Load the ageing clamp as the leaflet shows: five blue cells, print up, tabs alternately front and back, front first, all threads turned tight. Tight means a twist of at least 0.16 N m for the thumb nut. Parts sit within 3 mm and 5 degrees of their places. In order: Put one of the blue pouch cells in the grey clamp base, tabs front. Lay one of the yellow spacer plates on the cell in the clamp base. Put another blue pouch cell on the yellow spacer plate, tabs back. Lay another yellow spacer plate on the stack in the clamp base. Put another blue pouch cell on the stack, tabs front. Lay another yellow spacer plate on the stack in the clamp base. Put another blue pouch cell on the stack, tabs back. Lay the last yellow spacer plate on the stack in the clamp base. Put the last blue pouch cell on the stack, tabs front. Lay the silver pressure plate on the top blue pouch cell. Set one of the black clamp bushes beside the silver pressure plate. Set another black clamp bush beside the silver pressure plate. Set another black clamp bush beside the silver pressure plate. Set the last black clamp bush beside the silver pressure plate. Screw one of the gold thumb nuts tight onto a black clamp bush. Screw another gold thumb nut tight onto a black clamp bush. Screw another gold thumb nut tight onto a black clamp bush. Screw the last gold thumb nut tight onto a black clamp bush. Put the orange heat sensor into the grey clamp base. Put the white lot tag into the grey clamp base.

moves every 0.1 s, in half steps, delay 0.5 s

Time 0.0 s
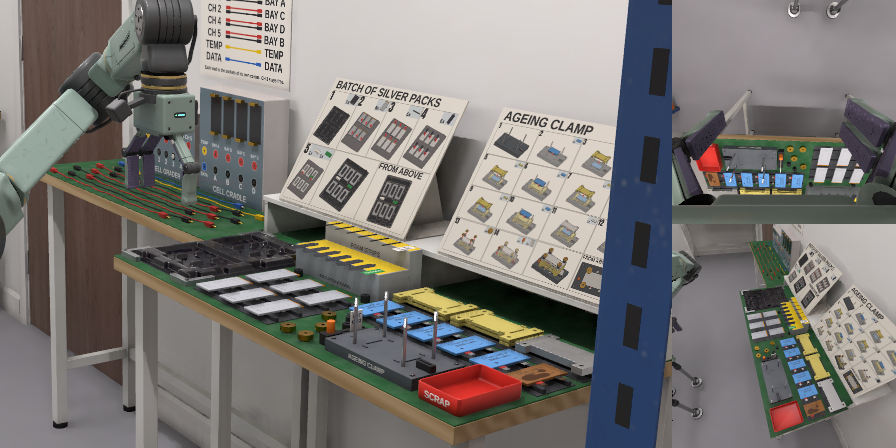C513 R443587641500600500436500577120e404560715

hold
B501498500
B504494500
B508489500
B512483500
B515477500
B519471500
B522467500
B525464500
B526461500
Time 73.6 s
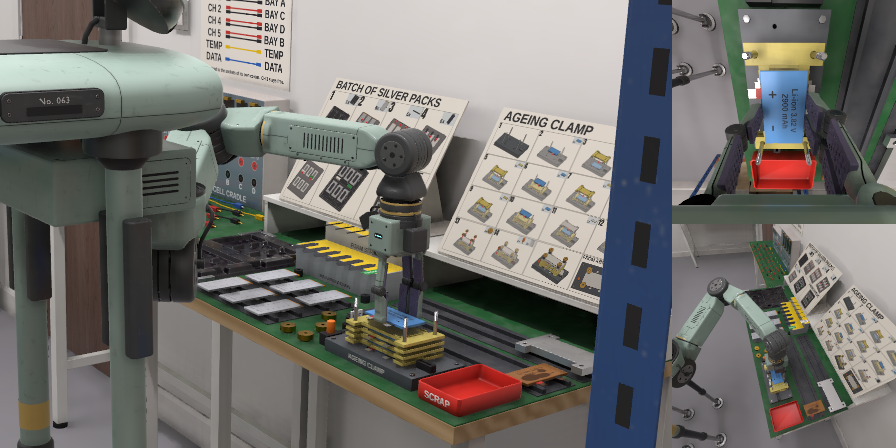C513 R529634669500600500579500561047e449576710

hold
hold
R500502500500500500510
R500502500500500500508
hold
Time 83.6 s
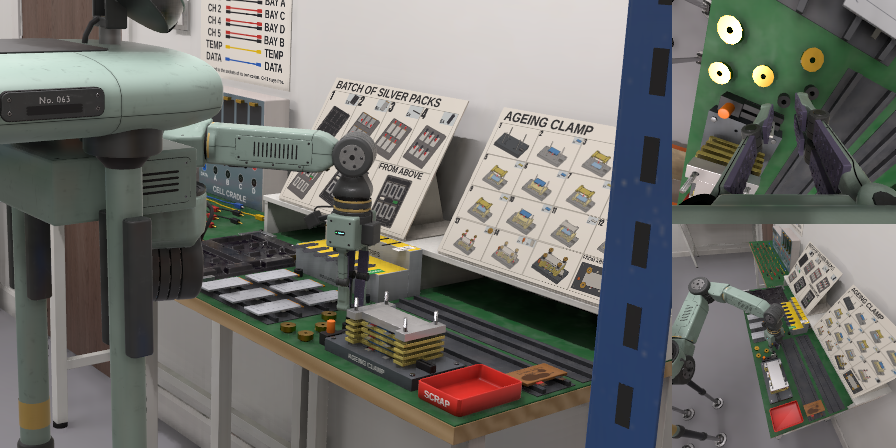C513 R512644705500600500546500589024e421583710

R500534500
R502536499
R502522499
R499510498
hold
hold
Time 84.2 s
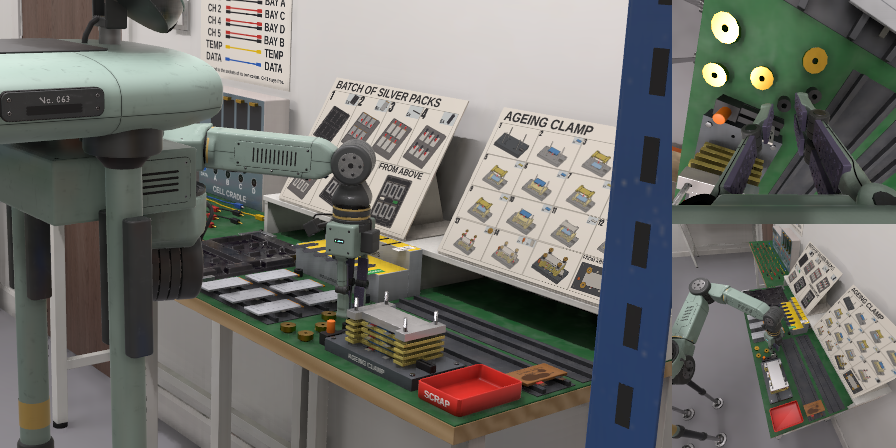C513 R512646705500600500546500589024e421584710

R500500500500500500489
hold
hold
hold
hold
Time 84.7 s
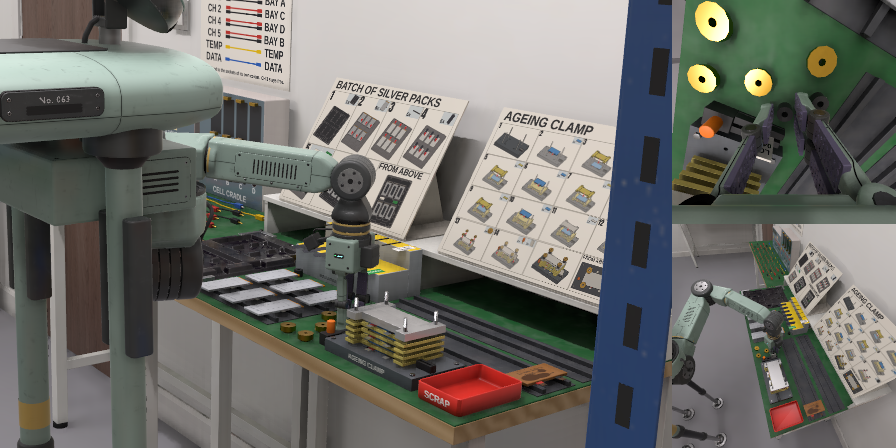C513 R512652705500600500546500589024e421586711

hold
R500482500500500500496
R500460500
R500426500
R503406495e506464490
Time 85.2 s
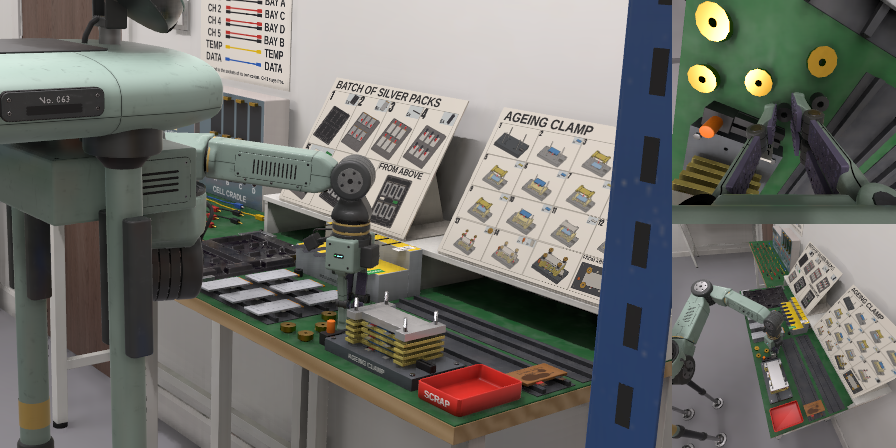C513 R512652705500600500546500589016e421586711

R518398476500504500500
R537404455500510500500
R554420431501522502500
R563440419499532502500
R568458409498540501500
R573472403500542500500e597486498
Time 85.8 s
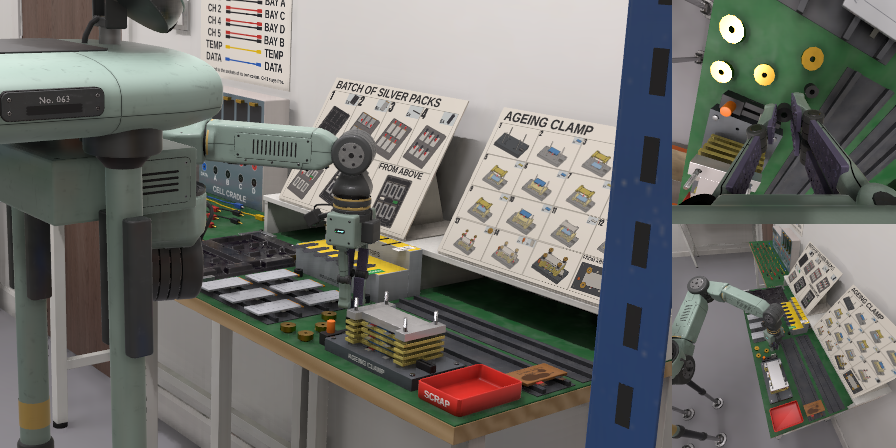C513 R512636704501600500546500589015e422578709

R575486401499542498500e603496497
R574498405499538498500e601498491
R564516416498526499500e590500488
R553530430500512500500e575504488
R534538456
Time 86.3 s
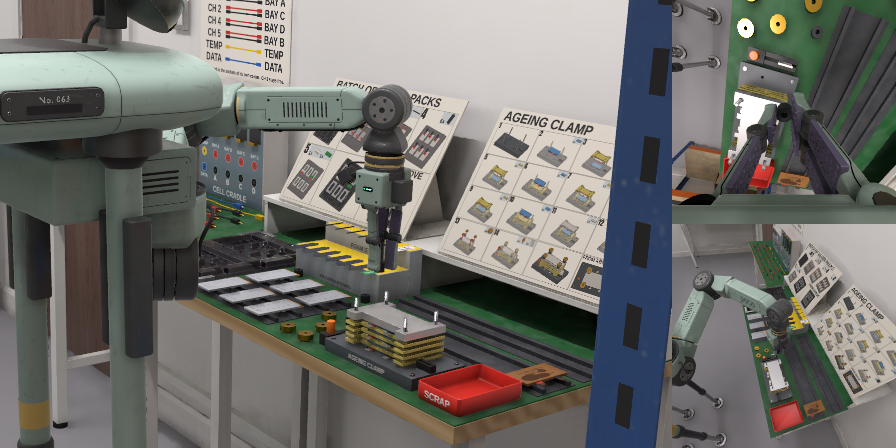C513 R527619685500600500567500575015e443569708

R517536479499500498500
R505522495
R500508500
hold
hold
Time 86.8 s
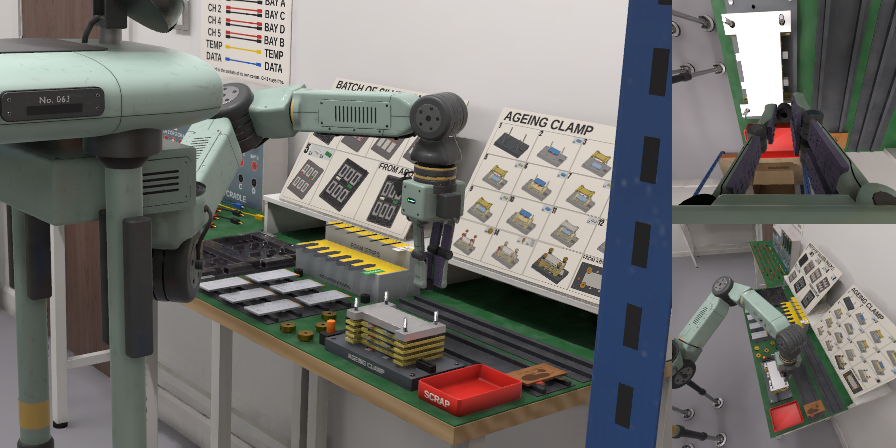C513 R542621665499600500582500557015e462569705

R500510500
R500522500
R500528500
R500526500
R500522500
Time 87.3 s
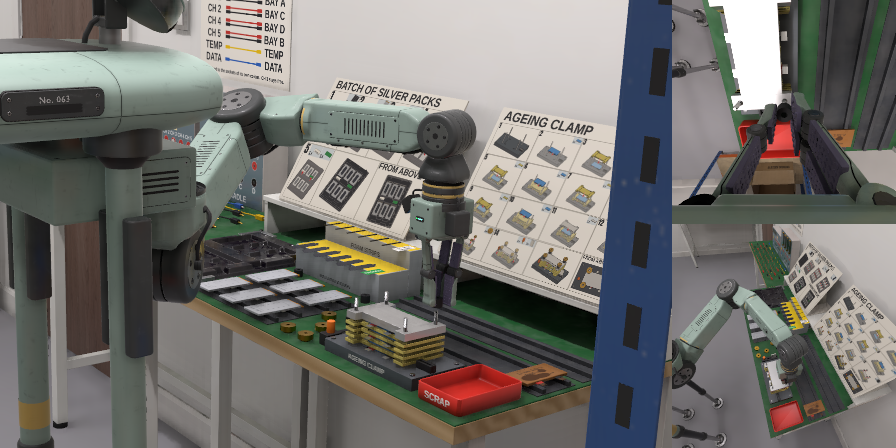C513 R544626662500600500582500557015e465571706

R500518500
R500510500
R500504500
hold
hold
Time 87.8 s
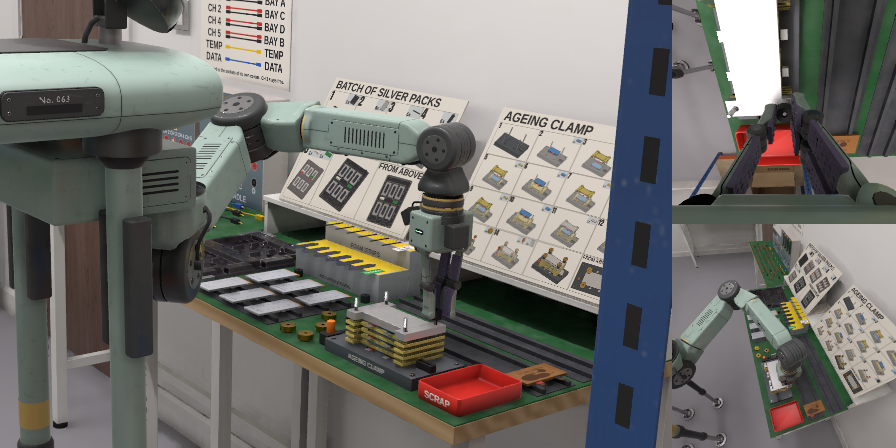C513 R544631662500600500582500557015e466572706

R500500500500500500510
R500500500500500500508
hold
hold
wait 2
R500472500
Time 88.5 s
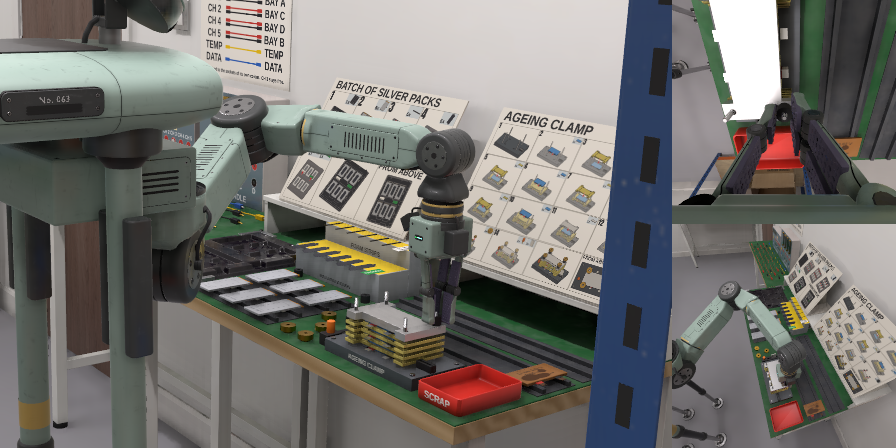C513 R544633662500600500582500557018e466573707

R497444505
R483426529
R468432556
R452464582e429506515
R445496594e421524522
R442522599e419534522
